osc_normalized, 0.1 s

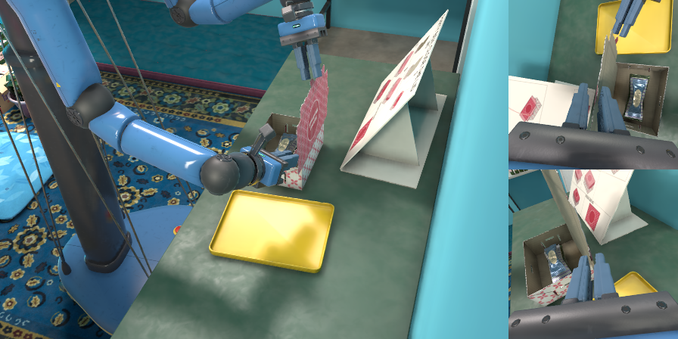R 551 -141 148, 42 80 -42, 88 -47 0, 10. L 568 16 273, 31 -46 -83, -92 9 -39, 18. Base. Camera 764 -1058 956, -23 71 -66, 96 26 -5

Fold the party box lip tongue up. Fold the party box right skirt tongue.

[0.023, 0.001, -0.003, 0.004, -0.002, 0.117, 0.79, 0.017, -0.005, 0.003, 0.002, 0.093, 0.003, 0.79, 0.000, 0.000, 0.000]
